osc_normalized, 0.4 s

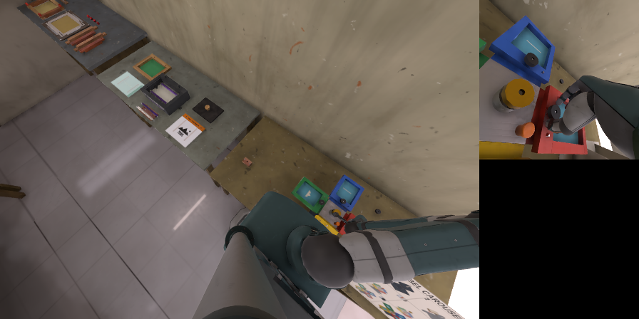R 361 -237 943, -8 -20 -98, 92 -39 1, 22, tips 15 21 124, 15 73 125, 6 43 74. Base. Camera -18 210 1854, 27 24 -93, 66 -75 0

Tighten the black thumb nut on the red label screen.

[-0.001, 0.009, 0.003, -0.215, 0.062, 0.300, 0.55, 0.000, 0.000, 0.000, 0.000, 0.000, 0.000, 0.000, 0.000, 0.000, 0.000, 0.000, 0.000]
